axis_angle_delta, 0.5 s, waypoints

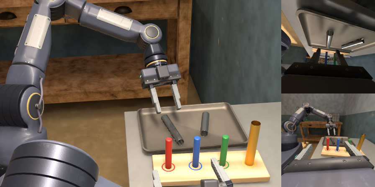R 454 -85 145, -8 99 -7, 99 8 10, 110. L 467 253 72, 17 -73 -67, 97 23 0, 50. Camera 336 -625 671, 5 85 -53, 100 -8 -3

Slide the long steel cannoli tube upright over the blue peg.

right position: 0.0 0.0 0.0; rotation: 0.39 -0.91 -0.11 0.1
left position: 0.6 -2.7 -4.9; rotation: -0.54 0.52 0.66 0.3
